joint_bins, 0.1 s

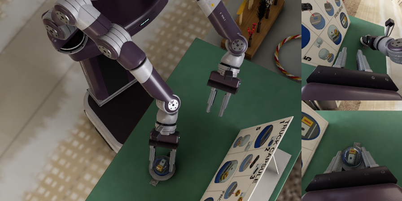R joints -16 34 68 41 102 -44 128, 583 -195 42, 50 -56 -66, -75 -66 0, 56. L joints 0 14 79 31 -112 -49 -104, 587 33 176, 39 -70 -60, -87 -49 1, 32. Torso joints 745. Camera 1112 -473 1614, -42 22 -88, 60 80 -8

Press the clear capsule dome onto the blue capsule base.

128 125 128 130 129 127 127 138 128 127 128 128 128 128 128 87 128
